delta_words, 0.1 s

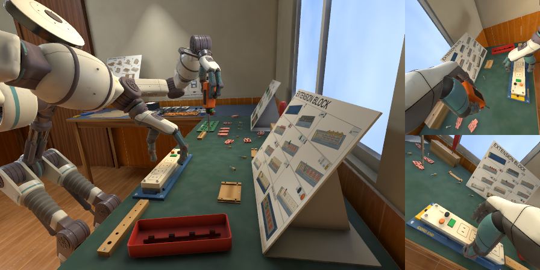R -139 265 665, -1 100 -1, 98 0 -20, 80, tips 21 8 153, 30 108 155, 6 108 155. L 22 82 904, -8 99 -7, -50 2 86, 36, tips 21 -29 153, 29 -85 154, 6 -86 154. Base. Camera 329, -2 28 96, 100 6 0

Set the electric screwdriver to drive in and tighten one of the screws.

R left 2 up 23 near 3 tipaway 0 open 1t500500500i500500500m500500500 L left 14 up 6 near 42 tipnear 3 ccw 7 tipleft 3 close 15t503469491i500520494m500512496 B500500500
